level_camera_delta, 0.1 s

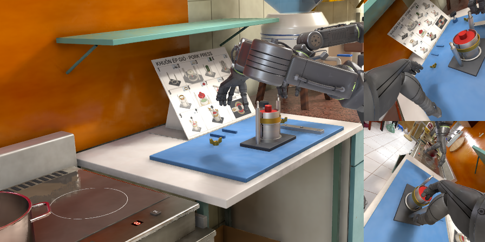R 359 356 1717, -2 100 -4, -85 -4 -53, 45, tips 12 10 104, 20 68 105, 5 68 105, -9 35 54, -18 32 49. L 152 346 1528, 0 100 0, 43 0 -90, 81, tips 12 16 101, 17 -94 102, 3 -95 103, -11 -95 100, -24 -93 82. Base. Camera 533, -1 24 97, 100 5 0

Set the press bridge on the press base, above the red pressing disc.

R534514534500486500499t500500500i500499500m500500500r500499500l500500500 L500500500500500500500t500500500i500500500r500500500l500501500 B500500500
